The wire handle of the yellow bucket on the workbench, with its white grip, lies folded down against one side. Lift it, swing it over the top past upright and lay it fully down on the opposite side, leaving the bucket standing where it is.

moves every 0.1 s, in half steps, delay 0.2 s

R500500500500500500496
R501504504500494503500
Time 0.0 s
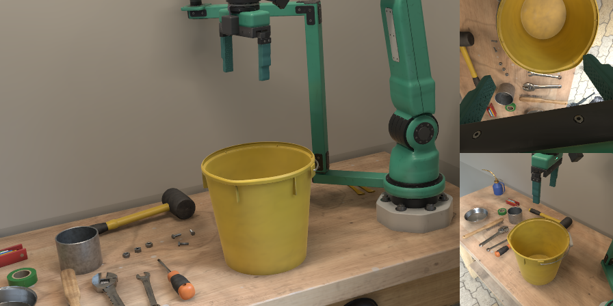C518 R501582632494600498559502419110

R504508507501482504489
R507514513501468507500
R509518519501458510489
R512524525502444514500
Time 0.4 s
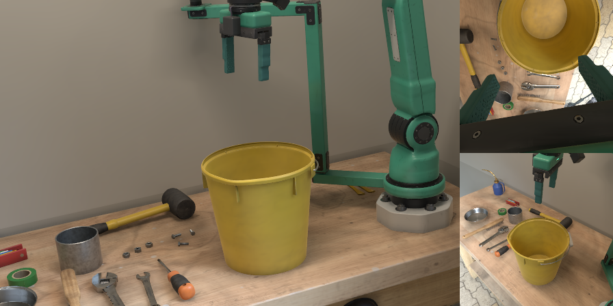C518 R501583633493600498565503424099

R516532532505432517486
R521542538509418522500
R528550542513406526485
R531556545519398529500
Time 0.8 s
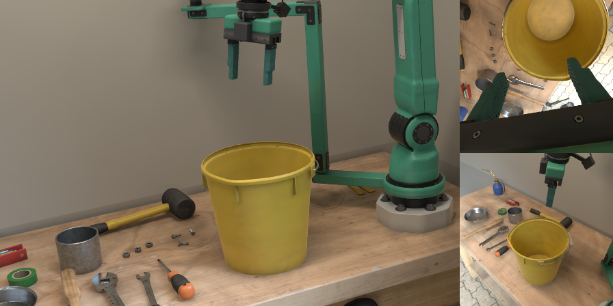C518 R503587637486599496584510447074

R535562547524394532500
R538566547530394532489
R539568545535394533500
R541568544538398530500
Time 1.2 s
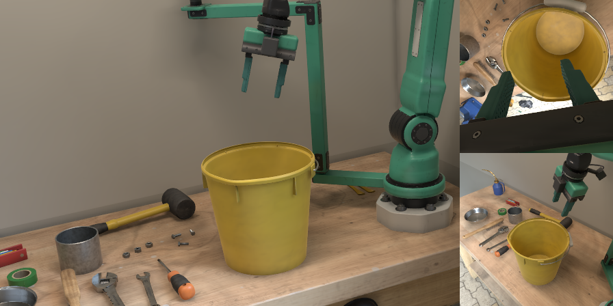C518 R508597644472596494596528503049

R539564540540408529500
R537558534539420524500
R530550527533434521500
R526542522529448517500
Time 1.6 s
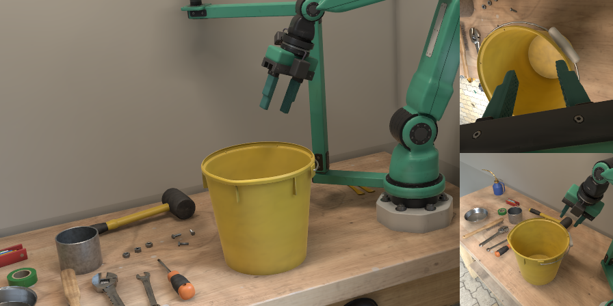C518 R515608651458591495572536559048

R521534516525458512500
R515526513519470509500
hold
hold
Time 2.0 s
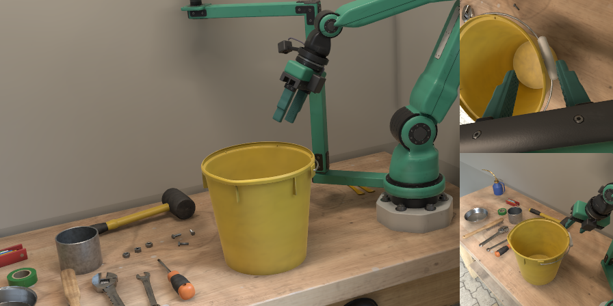C518 R519616654451587496545530584048

hold
hold
R493518498501498501500
R485538495500498503500
R475564490500496503500
